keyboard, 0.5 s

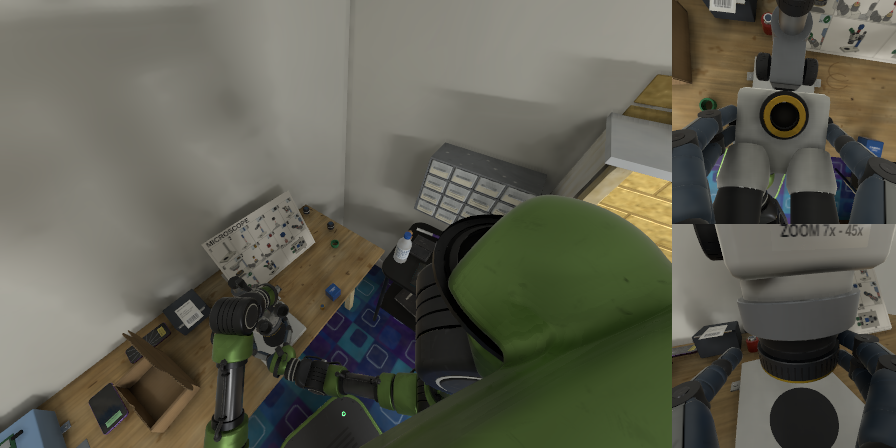R -237 824 280, -58 1 81, 81 0 58, 95, tips 0 -53 146, 12 60 145, -12 59 145. L -229 695 298, -28 93 23, 62 0 78, 86, tips 0 50 145, 12 -53 147, -12 -53 147. Base. Camera 1707, 0 73 68, 100 0 0

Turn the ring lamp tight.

R> d44 f1 w4 x8 index 0 -1 0 middle 0 2 0 L> a1 x15 B 0 0 0.1
